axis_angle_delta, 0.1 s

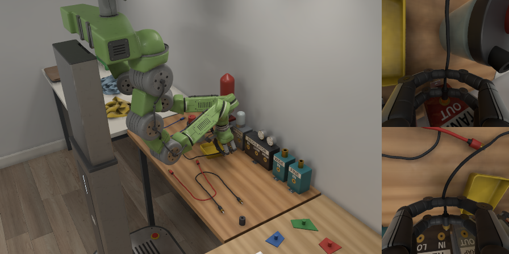R 453 -102 64, 17 9 -98, -2 100 9, 0, tips 19 -5 127, 18 5 128, -18 12 129, -18 -11 128. L 539 111 41, 2 50 -87, 1 87 50, 0, tips 19 6 130, 18 -6 131, -18 -12 129, -18 11 129. Base. Camera -379 -1300 1061, 42 76 -51, 86 -50 -5

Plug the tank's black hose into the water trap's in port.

right position: 0.0 0.0 0.0; thumb: 0.0 1.8 -1.3; index: 0.0 -2.9 -2.5; middle: 0.0 -3.0 -2.4; ring: 0.0 3.0 -2.4
left position: -0.2 -0.1 0.0; thumb: -0.1 0.4 -0.2; index: 0.0 0.1 -0.6; middle: 0.0 0.4 -0.3; ring: 0.0 -0.3 -0.3
base: 0.0 0.0 0.0
